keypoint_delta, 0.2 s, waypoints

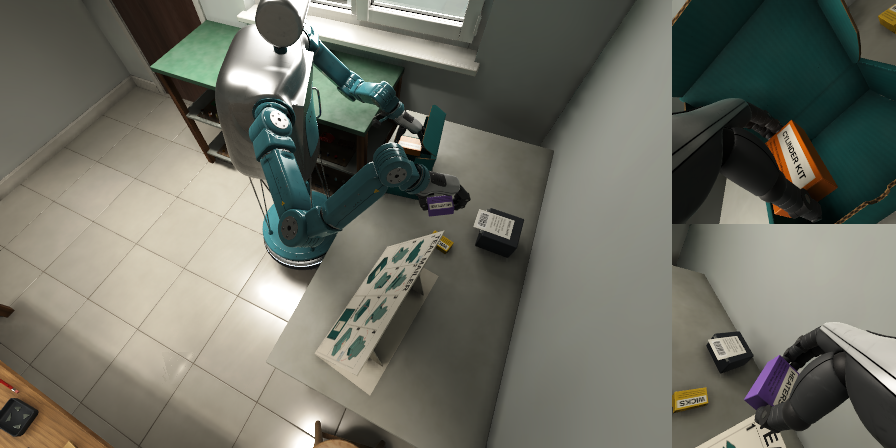R 219 688 456, 17 99 0, 99 -17 1, 55, tips 16 11 124, 20 81 125, 4 82 125. L 226 924 887, 10 99 -3, -94 10 33, 88, tips 15 6 125, 21 -96 126, 4 -97 126. Base. Camera 1805, -5 86 51, 100 6 0

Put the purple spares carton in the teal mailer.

R495514516510496500481504499t500510499i500492499m500498500 L508534496514499492487501507t500491502i500509501m500502500
